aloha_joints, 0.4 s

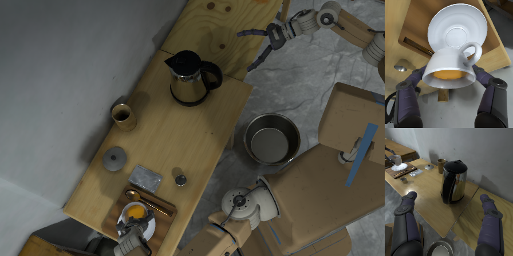R joints 72 21 -59 62 -53 18 137, 556 -18 269, 22 88 -42, 97 -24 0, 126, tips 0 -74 146, 0 74 147. L joints 73 118 -110 112 -27 3 -16, 215 582 105, 47 -6 -88, 11 99 -1, 78, tips 0 48 146, 0 -46 147. Torso joints 477. Base. Camera -113 408 1513, 36 -10 -93, -42 -90 -7
[1.282, 2.055, -1.915, 1.950, -0.463, 0.060, -0.271, 0.62, 0.000, 0.048, 0.146, 0.000, -0.046, 0.147, 1.250, 0.369, -1.036, 1.076, -0.920, 0.308, 2.399, 1.00, 0.000, -0.074, 0.146, 0.000, 0.074, 0.147, 0.477, 0.000, 0.000, 0.000]

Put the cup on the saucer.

[1.298, 2.026, -2.032, 1.863, -0.360, 0.072, -0.290, 0.50, 0.000, 0.035, 0.145, 0.000, -0.023, 0.144, 1.251, 0.370, -1.036, 1.076, -0.921, 0.308, 2.399, 1.00, 0.000, -0.074, 0.146, 0.000, 0.074, 0.147, 0.477, 0.000, 0.000, 0.000]
